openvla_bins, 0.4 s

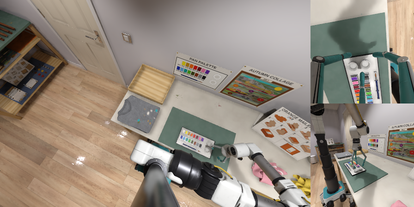R 496 382 1057, 1 37 93, -90 41 -15, 70, tips 0 -41 199, 36 20 199, -36 21 199. Base. Camera 2038, -1 -36 -93

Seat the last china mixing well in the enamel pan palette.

135 127 120 128 128 128 102 128 128 128 128 128 128 128 128 128 128 128 128
